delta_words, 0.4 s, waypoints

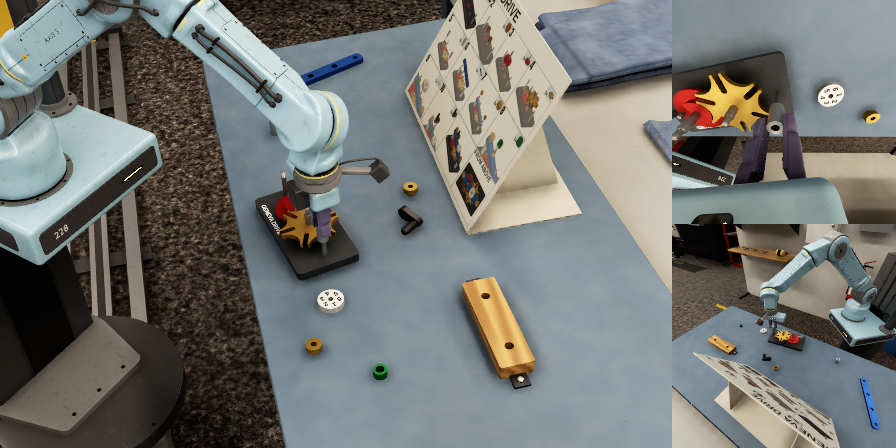R -90 975 1104, 0 100 0, 43 0 -90, 17. Camera 1064, -5 66 75, 100 7 0

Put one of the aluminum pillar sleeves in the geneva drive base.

R down 10 close 17
